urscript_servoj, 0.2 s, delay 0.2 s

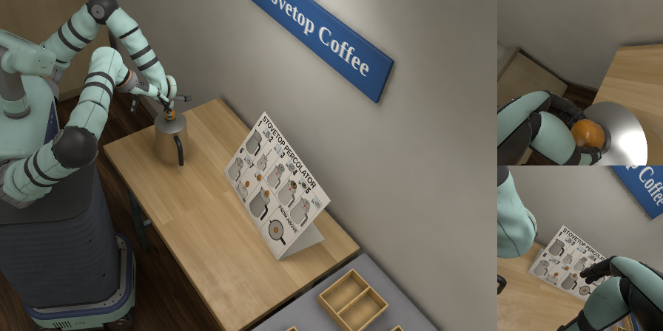R joints 140 51 -86 110 -111 100 -123, 404 -12 437, 0 0 -100, 100 0 0, 81, tips 13 -10 103, 18 89 104, 3 90 105. L joints 143 37 -145 108 144 -73 172, 450 199 208, 2 -14 -99, 7 -99 14, 30, tips 12 -17 104, 20 -60 105, 5 -59 104. Torso joints 251. Base. Camera 491 -1012 1390, 14 62 -77, 99 -13 7
servoj([2.4440, 0.8938, -1.4996, 1.9158, -1.9449, 1.7438, -2.1395]) # right
rq_move(0) # right
set_thumb([0.013, -0.010, 0.103]) # right
set_index([0.018, 0.089, 0.104]) # right
set_middle([0.003, 0.090, 0.105]) # right
servoj([2.4875, 0.6401, -2.5369, 1.8889, 2.5197, -1.2731, 3.0013]) # left
rq_move(161) # left
set_thumb([0.012, -0.017, 0.104]) # left
set_index([0.020, -0.060, 0.105]) # left
set_middle([0.005, -0.059, 0.104]) # left
set_torso([0.251])
set_base([0.000, 0.000, 0.0000])

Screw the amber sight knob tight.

servoj([2.4443, 0.8913, -1.5004, 1.9109, -1.9447, 1.7440, -2.1425]) # right
servoj([2.4312, 0.8695, -2.3980, 2.0931, 1.9793, -1.2097, 2.7107]) # left
rq_move(211) # left
set_thumb([0.016, -0.047, 0.094]) # left
set_index([0.018, -0.046, 0.101]) # left
set_middle([0.005, -0.047, 0.100]) # left
